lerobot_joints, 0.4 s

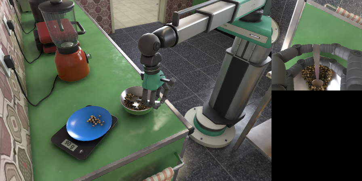R joints -9 186 186 12 -92 -9, 877 178 79, -6 20 -98, 95 31 0, 9, tips 18 -13 130, 18 12 129, -18 12 136, -18 -12 136. Torso joints 849. Camera 1241 569 598, -42 -63 -65, -83 56 0
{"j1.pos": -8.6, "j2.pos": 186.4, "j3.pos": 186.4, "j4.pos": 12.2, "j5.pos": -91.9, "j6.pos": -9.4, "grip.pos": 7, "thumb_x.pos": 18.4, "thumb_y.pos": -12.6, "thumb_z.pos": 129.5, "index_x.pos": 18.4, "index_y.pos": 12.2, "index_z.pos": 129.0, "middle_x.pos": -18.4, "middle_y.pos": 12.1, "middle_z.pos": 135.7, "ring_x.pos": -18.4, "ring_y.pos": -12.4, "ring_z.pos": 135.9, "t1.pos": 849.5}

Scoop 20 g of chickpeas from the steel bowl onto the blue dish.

{"j1.pos": -10.4, "j2.pos": 184.1, "j3.pos": 184.1, "j4.pos": 4.6, "j5.pos": -90.4, "j6.pos": -7.8, "grip.pos": 0, "thumb_x.pos": 18.4, "thumb_y.pos": -8.1, "thumb_z.pos": 127.0, "index_x.pos": 18.4, "index_y.pos": 5.0, "index_z.pos": 125.3, "middle_x.pos": -18.4, "middle_y.pos": 1.8, "middle_z.pos": 130.8, "ring_x.pos": -18.4, "ring_y.pos": -1.9, "ring_z.pos": 130.9, "t1.pos": 849.4}
